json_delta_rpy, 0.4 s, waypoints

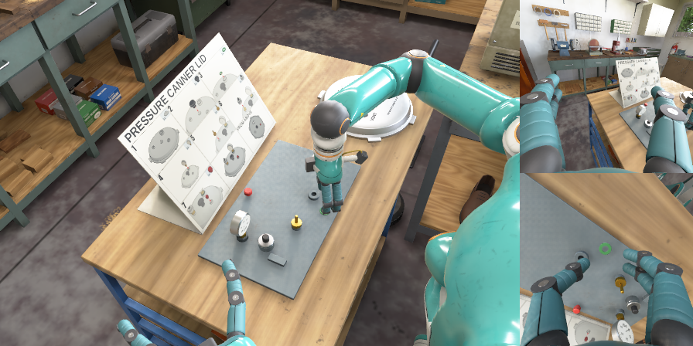R 417 -148 920, -1 -1 -100, -60 80 -1, 47, tips 0 -32 145, 12 32 146, -12 32 147. L 451 288 1182, 88 -47 -7, -47 -88 2, 126, tips 0 75 145, 12 -74 147, -12 -74 147. Base. Camera 211 446 1709, 35 -56 -75, -88 -47 -7

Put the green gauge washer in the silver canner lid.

{"right": {"position": {"x": 0.2, "y": -1.1, "z": -16.4}, "rotation": {"roll": 0.0, "pitch": 0.0, "yaw": 0.2}, "grip": 0.20, "thumb": {"thumb_x": 0.0, "thumb_y": 11.4, "thumb_z": 0.0}, "index": {"index_x": 0.0, "index_y": -12.0, "index_z": 0.0}, "middle": {"middle_x": 0.0, "middle_y": -12.4, "middle_z": 0.0}}, "left": {"position": {"x": -0.3, "y": -0.1, "z": -0.1}, "rotation": {"roll": -0.1, "pitch": 0.0, "yaw": -0.1}}, "base": {"forward": -0.1, "left": 0.1, "turn_left": 0.0}}
